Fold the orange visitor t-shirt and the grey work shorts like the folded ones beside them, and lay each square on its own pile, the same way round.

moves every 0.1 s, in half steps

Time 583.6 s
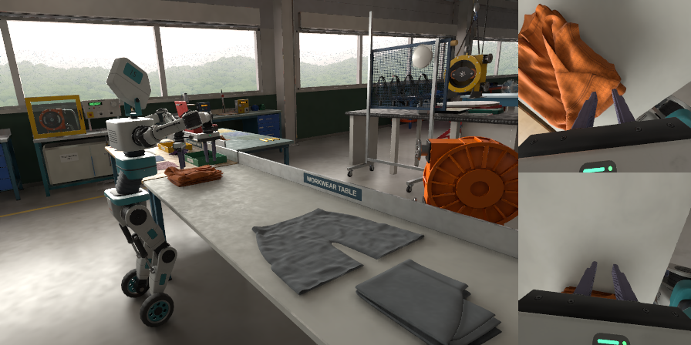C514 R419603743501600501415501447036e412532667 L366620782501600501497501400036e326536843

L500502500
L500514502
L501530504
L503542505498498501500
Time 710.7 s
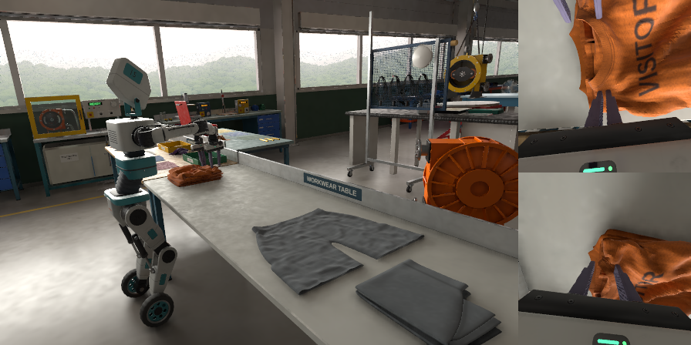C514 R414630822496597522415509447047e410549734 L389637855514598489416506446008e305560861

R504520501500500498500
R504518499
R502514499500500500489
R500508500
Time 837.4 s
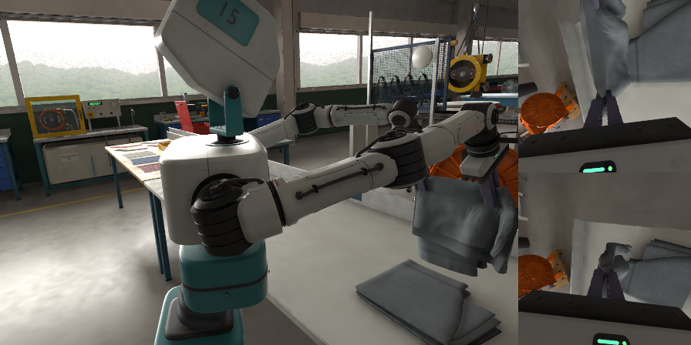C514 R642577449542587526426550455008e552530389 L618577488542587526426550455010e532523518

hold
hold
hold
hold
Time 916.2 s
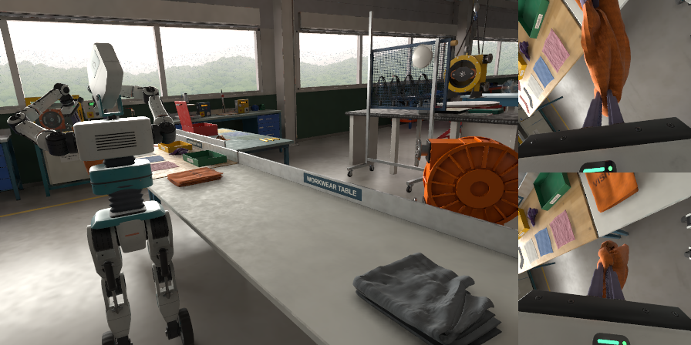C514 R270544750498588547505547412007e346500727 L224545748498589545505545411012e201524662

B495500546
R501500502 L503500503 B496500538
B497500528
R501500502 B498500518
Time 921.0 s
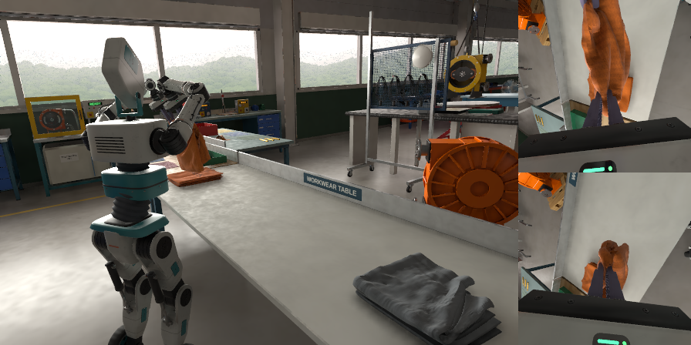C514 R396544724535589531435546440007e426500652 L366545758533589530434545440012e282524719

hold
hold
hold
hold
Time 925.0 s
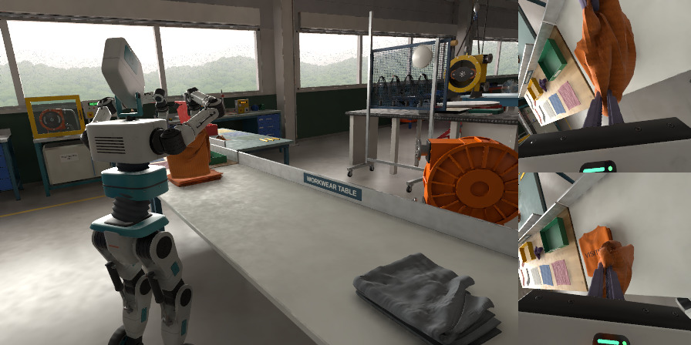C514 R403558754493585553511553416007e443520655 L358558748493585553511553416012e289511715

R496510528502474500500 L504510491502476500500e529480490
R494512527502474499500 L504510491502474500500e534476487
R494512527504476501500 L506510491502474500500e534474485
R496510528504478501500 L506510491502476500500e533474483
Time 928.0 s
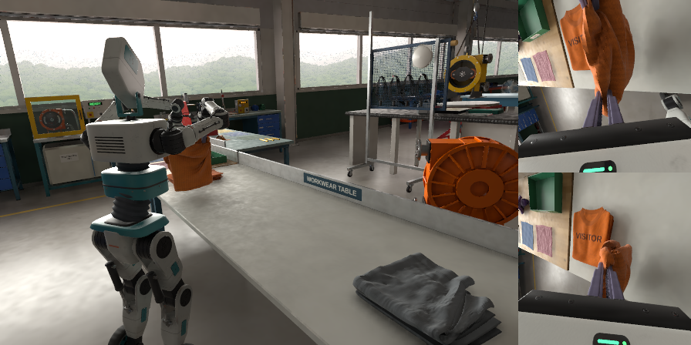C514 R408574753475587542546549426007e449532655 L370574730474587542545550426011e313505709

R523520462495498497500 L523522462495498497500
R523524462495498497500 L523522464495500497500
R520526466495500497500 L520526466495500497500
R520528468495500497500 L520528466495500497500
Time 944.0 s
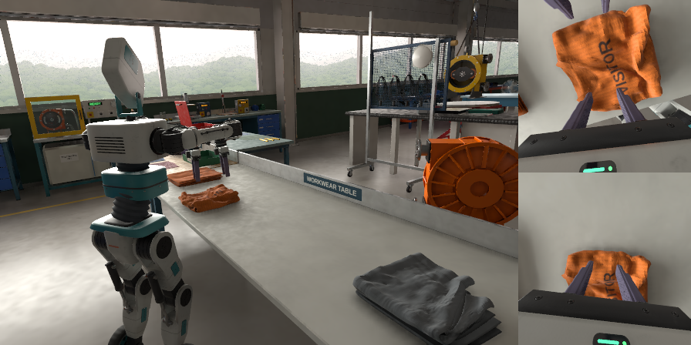C514 R443619718509600502535499406054e462544645 L403619701500600500535500406057e330539715

R490498559503506497500 L484498570500504500500
R491500549503504497500 L486500558500504500500e482496508
R493500537 L489500547e486494505
R496500524502502499500 L495500532502502500500
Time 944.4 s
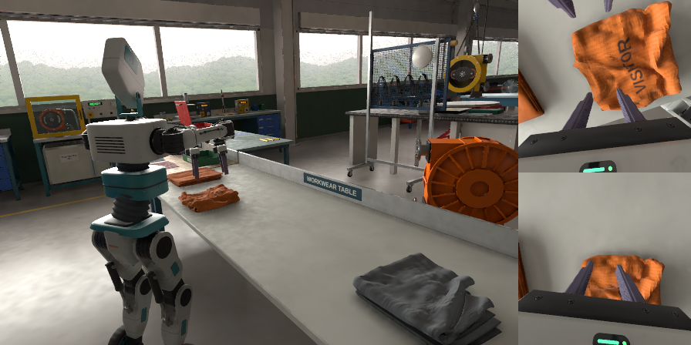C514 R441619729511599503532499405054e453545654 L400618714500600500532500405057e326539717

R499500514 L498500518
R498500508 L500500508
hold
hold
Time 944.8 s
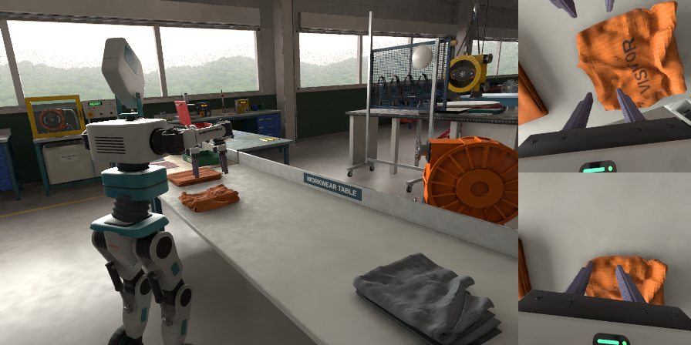C514 R441618731511599504531500405054e451545655 L399618717499600500531500405057e325539717

hold
B500500502
B500500507
B499500516
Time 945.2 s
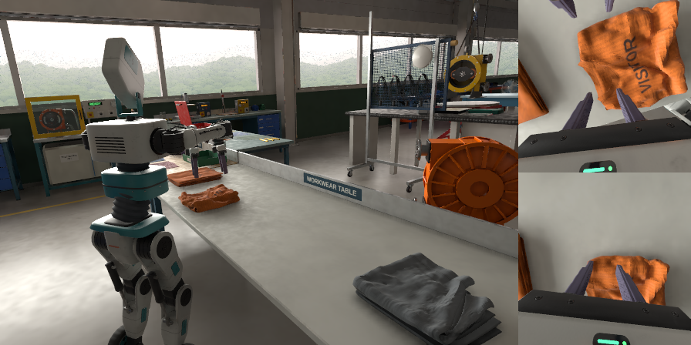C514 R439618732511599504533500405054e451545656 L398618717499600500533500405057e324539717

B498500527
L498500501 B497500536
R498500501 B497500545
L498500500 B497500553
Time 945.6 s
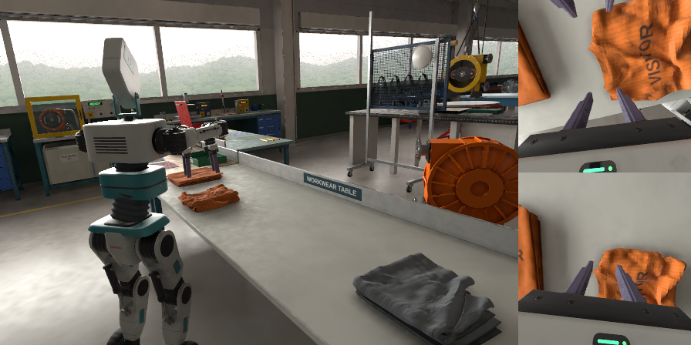C514 R423618742510599505544500410054e444545666 L384618722499600500544500410057e313539714

L498500500 B497500560
R498500500 B496500566
B495499571
B495499575
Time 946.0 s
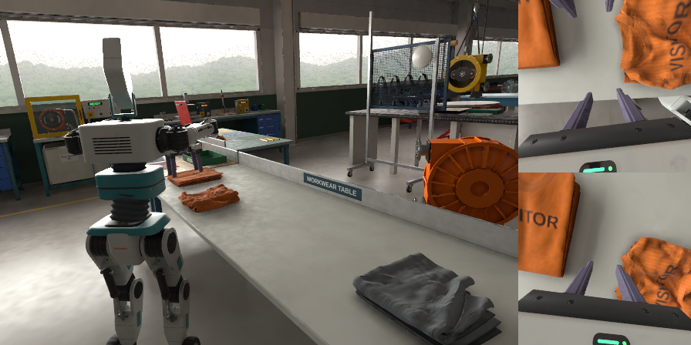C514 R393619753509599507561500421054e430545683 L359618726500600500561500421057e291539704

B495500578
R498500501 L498500500 B495500579
B495500579
B495499579
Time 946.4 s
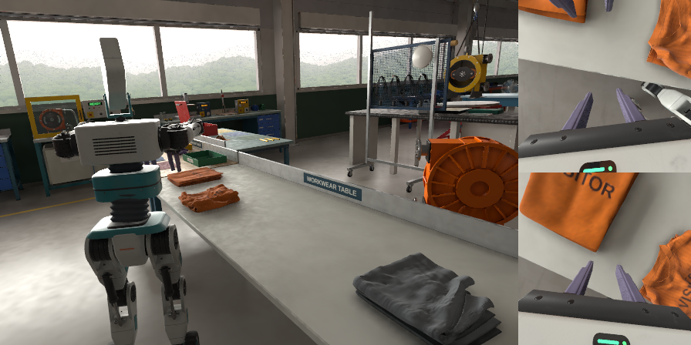C514 R356619759507599509578500438054e409545700 L329618724500600500579500438057e269539686

B495499577
B496500573
B496500568
R502500500 B496500562
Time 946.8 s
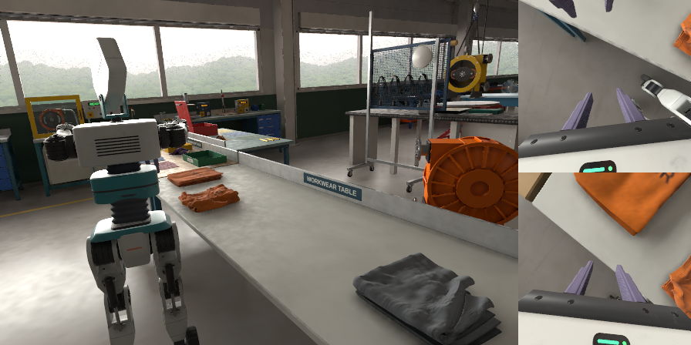C514 R322619756505599510590500457054e386545710 L303618716500600500590500457057e253539665

L502500500 B497500556
B497500549
B497500540
B498500531
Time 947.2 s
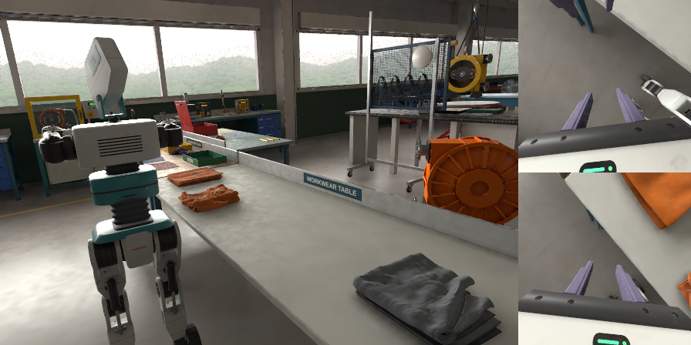C514 R302619750504599511595500470054e370545714 L288618708500600500595500470057e245539650

R502500500 L502500500 B499500522
R502500500500500500500 L501500502 B499500512
R504500501 L501500502 B496500503
B486500500
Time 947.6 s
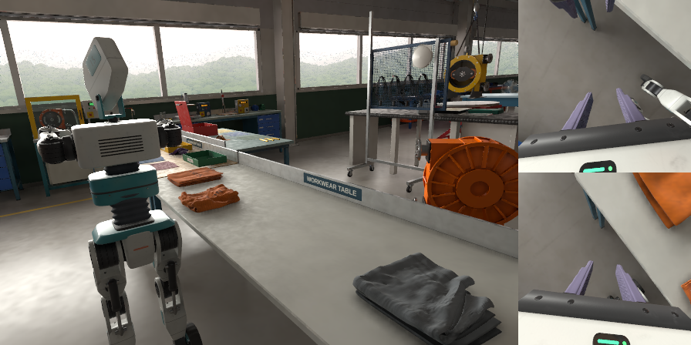C514 R298619748504599511596500473054e365545714 L286619706500600500596500473057e244540645

B470500500
B456500500
L503496495 B448500500
B449500500
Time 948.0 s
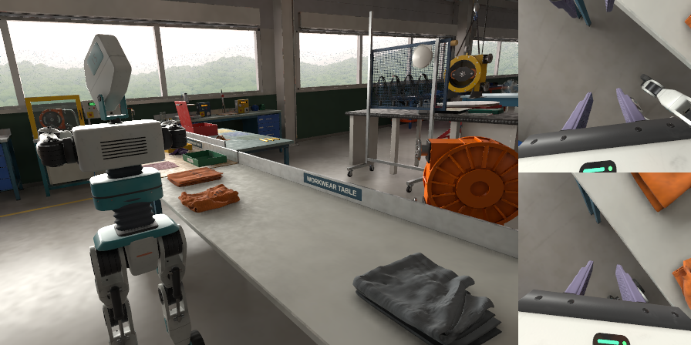C514 R308618731503599511596500473054e374545700 L296618688500600500596500473057e252540630

B457500501
B471500501
B487500500
B499500494
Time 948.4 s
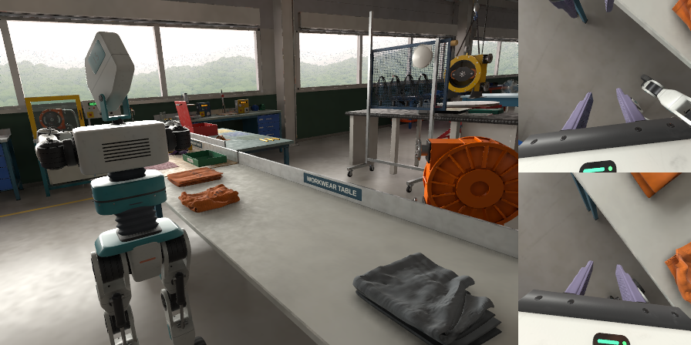C514 R314618721503599512596500473054e381545688 L302618679499600500596501473057e259539618

B504500485
B504500473
R502500500 B503499462
R504500501 B503499452
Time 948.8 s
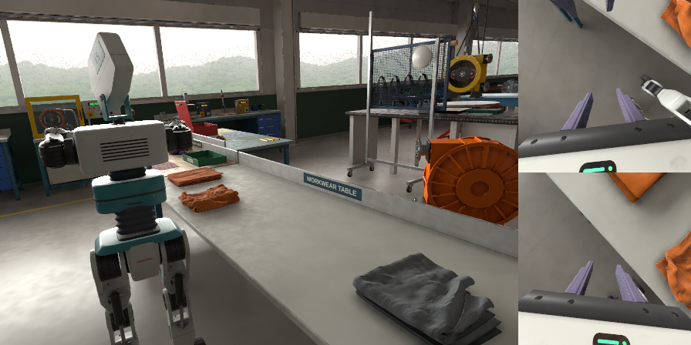C514 R327618727504599511593500464054e389545687 L311618686500600500593500464057e262539627

L504500501 B504500443
R502500500 L502500500500502500500 B505500435
L502500500 B505500430
B505499426
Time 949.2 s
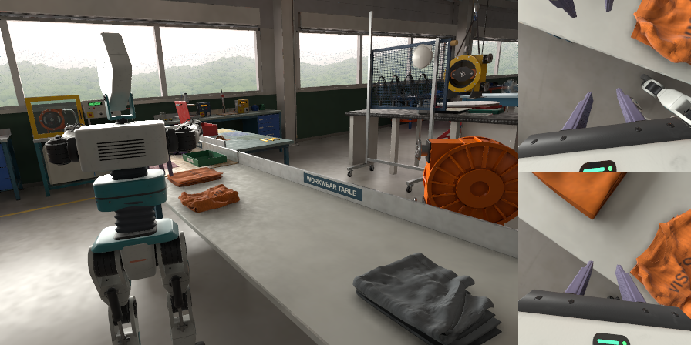C514 R358619732506599510584500446054e410545681 L334618695500600500584500445057e274540647

B506499423
B506500422
B506500424
B506500428
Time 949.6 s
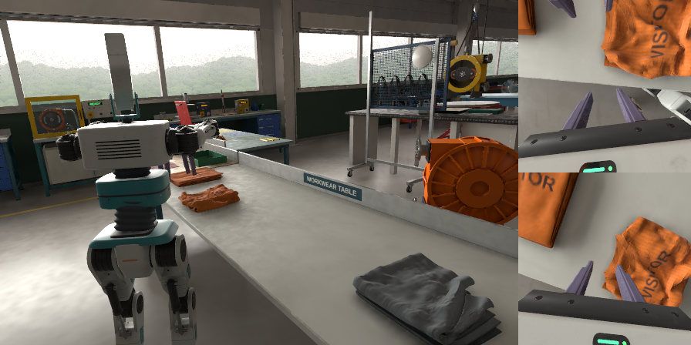C514 R394618731508599508569500428054e433545669 L362618700499600500568500427057e293540667

B505499432
B505499439
B504500447
B503500456
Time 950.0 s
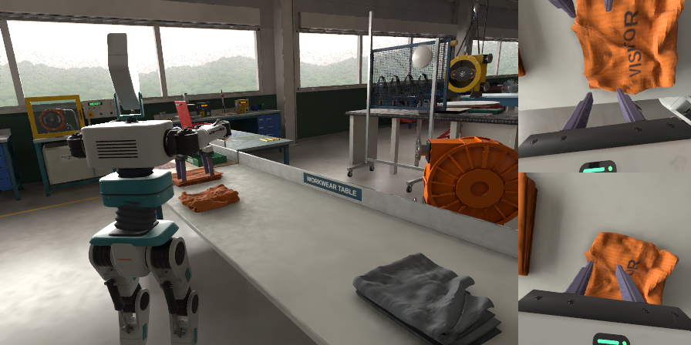C514 R421619724510599506555500416054e449545656 L384618700499600500554500416057e311540680

L498500501 B502500466
R498500500 B502500478
R498500501 L498500501 B501500490
L496500501
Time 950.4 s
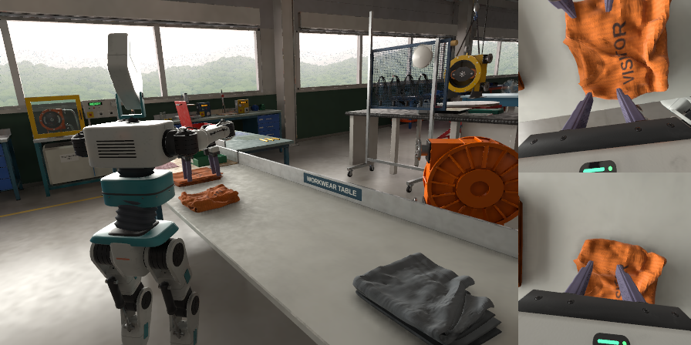C514 R429619721510599506550500413054e454545650 L391618699499600500549500413057e318540684

hold
R500500500 L500500500500498500500
hold
hold
hold
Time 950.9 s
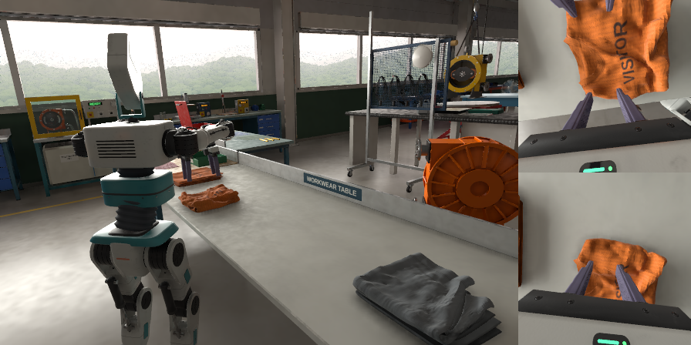C514 R428619721510599506550500414054e453545650 L390618699499600500550500414057e318540684

R497504503 L497504503
R494508507 L494508507500500500497
R489516514 L489516512
R485524519500498500500 L486524517
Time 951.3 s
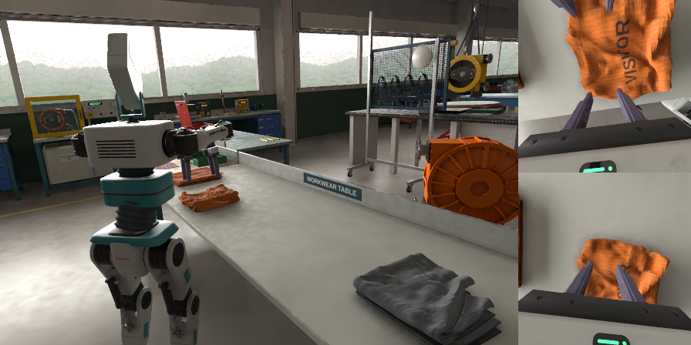C514 R427620723510599506550500414054e451546651 L389620701499600500550500414057e317541685

R482532523 L483532519500498500500
R482536523 L483536519
R483536521 L483538519
R486536517502498499497 L486538515500498498500
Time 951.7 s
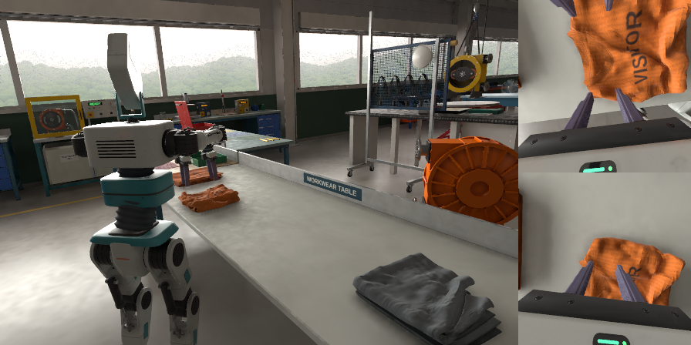C514 R423628727510599505551499414054e442551654 L385628705499600500551500414054e315545685

R488538516 L489538512
R491540510500498500500 L493538511
R496540507 L495540505
R499540506 L497540503500498500500e502516499
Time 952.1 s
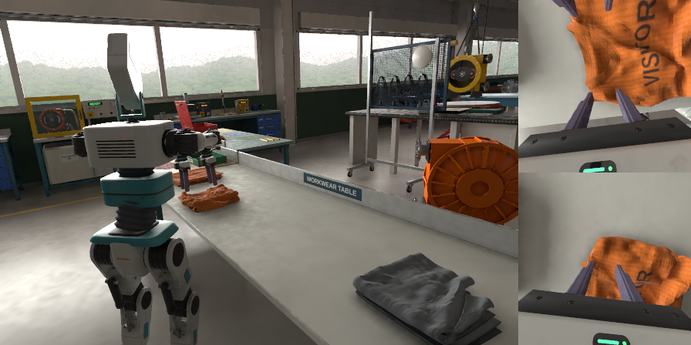C514 R421637730510599506552499415051e435556655 L383636707500600500552500415054e314550685

R499538504 L500538502e509512498
R500534502 L501532502
R500522500 L500524500
R498516500 L498518500502500500497
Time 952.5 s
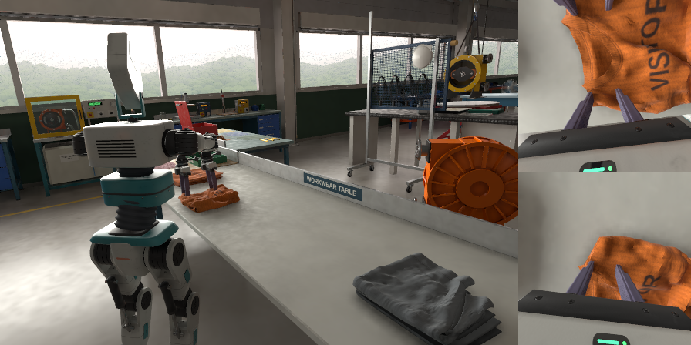C514 R421644730510599506552500415051e432560655 L383644707500600500553500415054e315553685

R500506502
R500502500
hold
hold
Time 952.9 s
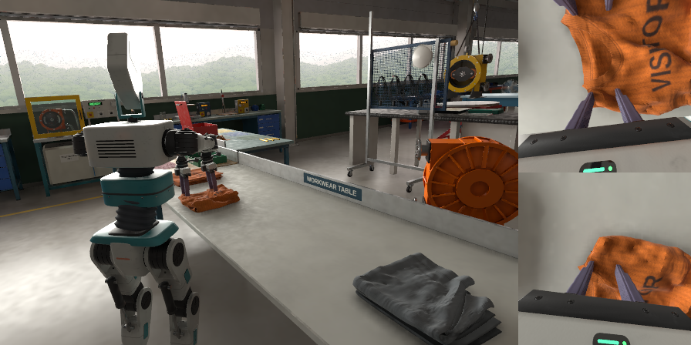C514 R421645730510599506552500415051e431561655 L383645707500600501553501415051e315554685

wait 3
R500502500 L500502500
L500506500
R500504500 L500508500
R500504500 L500508500
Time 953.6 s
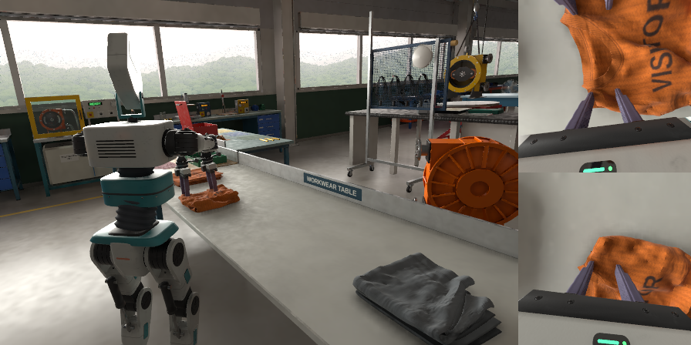C514 R421645730510599506552500415051e431561655 L383645707500600500553500415051e316554685

L500508500
R500502500 L500510500
R500504500 L500510500
R500506500 L500508500
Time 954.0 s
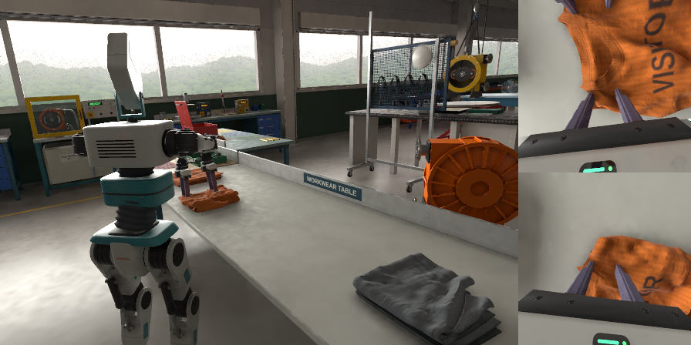C514 R421645730510599506552500415051e431561655 L383647707500600500553500415051e316555684

L500508500
L500508500
R500504502
hold
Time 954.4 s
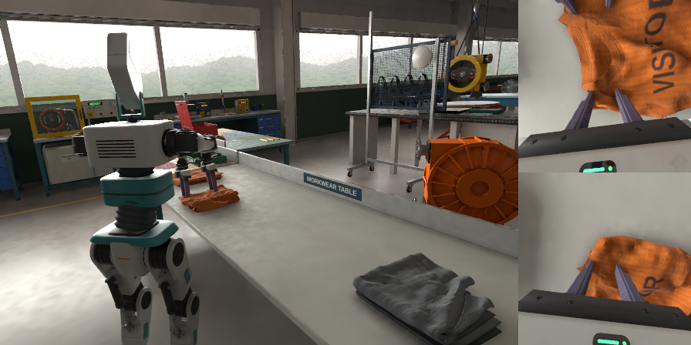C514 R421646730510599506552500415051e430562655 L383648707500600500553500415051e316556684

hold
R502502500 L500508500500500500500
R502504500502500500494 L500508500500500500495
R501504502 L500506500
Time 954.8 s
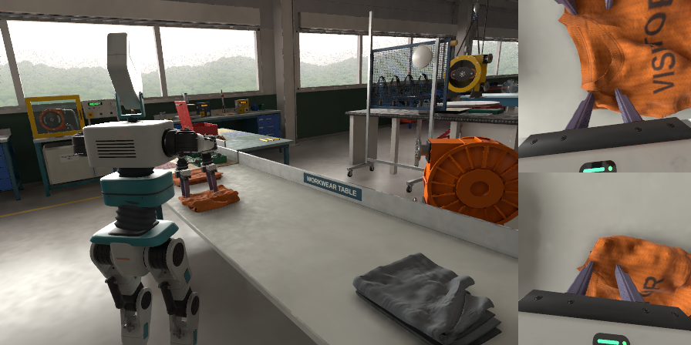C514 R421646730510599506552500415052e431562655 L383648707500600500553500415051e316556684

hold
R500504502
hold
R500504500 L500508502
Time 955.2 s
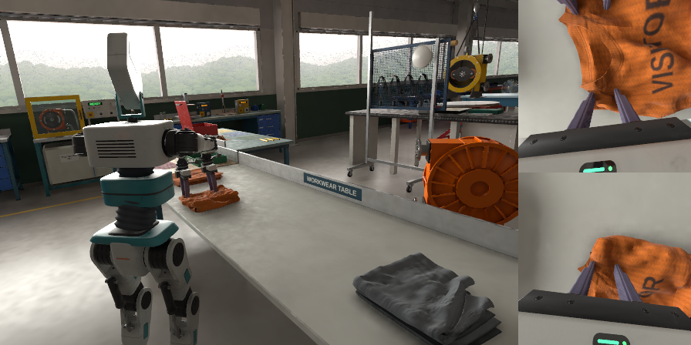C514 R421647730510599507552500415046e431562655 L383648707500600500553500415047e316556684

R500504500500500500495 L500508502500500500494
hold
R501504502 L498508501
R500506502
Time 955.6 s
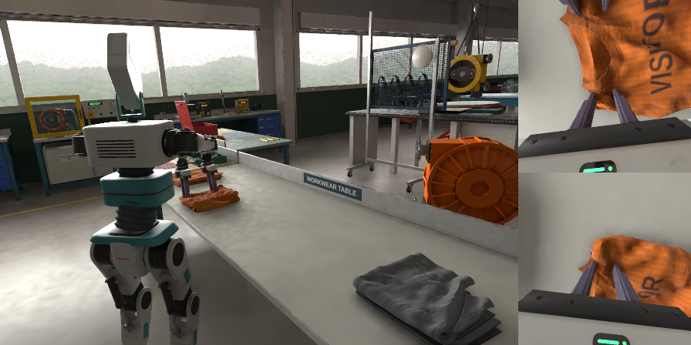C514 R421647730510599507552500415041e431562655 L384648707501600500553499415041e316556684

R500506500498500500495 L498508501502500500495
hold
hold
hold
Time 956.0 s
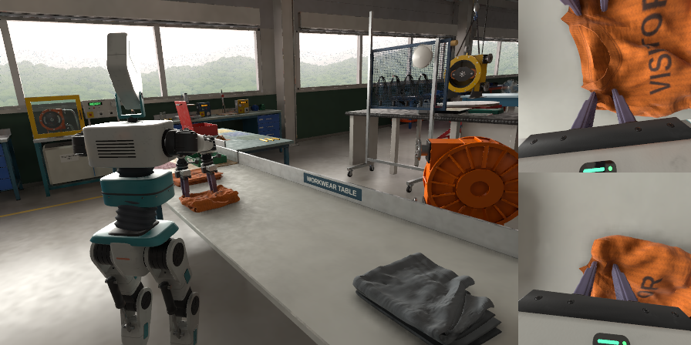C514 R421647730511599506552500415036e429562655 L384648707501600500553500415037e316556684

R500504502500498500495 L498508501500500502493
hold
R500506500500500500500
hold
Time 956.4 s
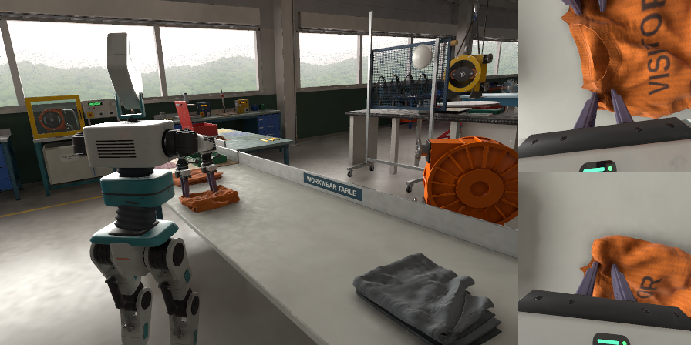C514 R421648731511599506553500415032e429563655 L384648707501600500553499415031e316556684

R502504500500500500494 L498508501502500500495
hold
R502506500
L498510501
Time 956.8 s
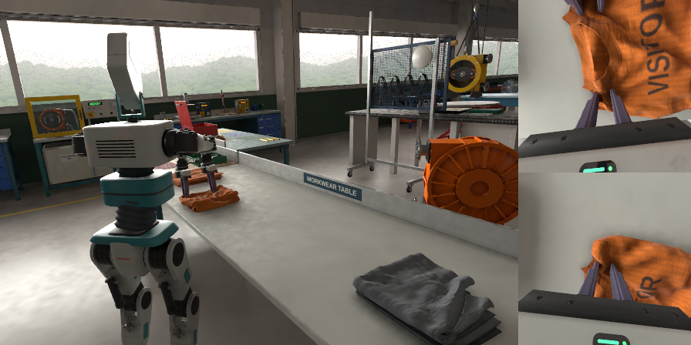C514 R421648731510599507553500415027e429562655 L384648707501600500553500415028e316556684

R500506500500500500494 L498510501500500502493
hold
hold
R502508500
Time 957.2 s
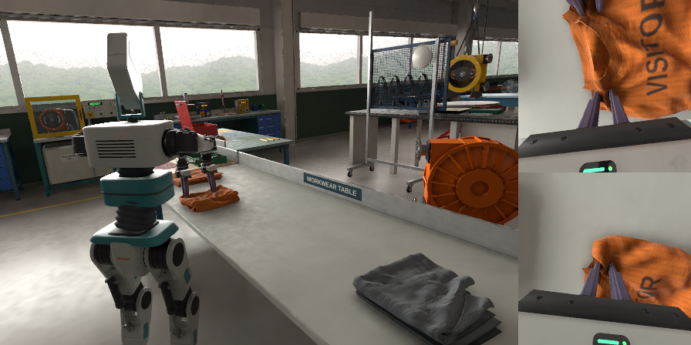C514 R421648731510599507553500415022e430562655 L384648707500600500553500415022e316556684

R502508500498500500494 L498508501502502500494
hold
L495510503500500502500
hold
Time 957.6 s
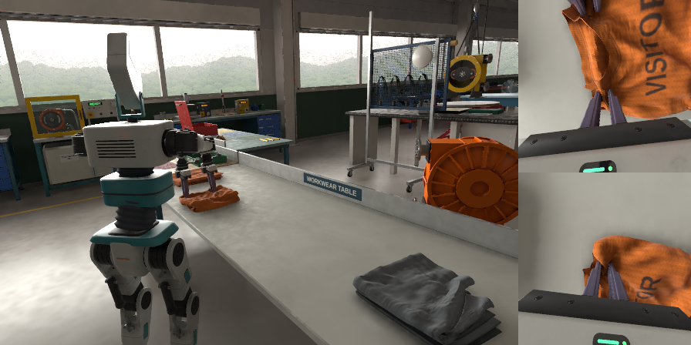C514 R421648731510599507553500415017e428563655 L384648707500600500553500415018e316556684

R500506498500500500494 L498510501500500500493
hold
R502508500
L498508501
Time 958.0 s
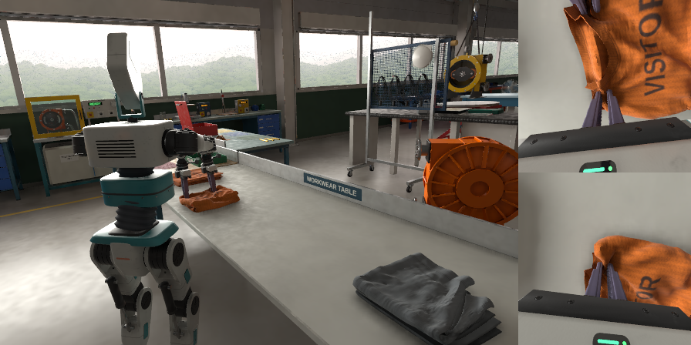C514 R421648731510599507553500415012e429563655 L384648707501600500553500415013e316556684

R502508499498500500494 L498508501500500502494
R502508499500500500494 L498510501500500502494
hold
L498508501
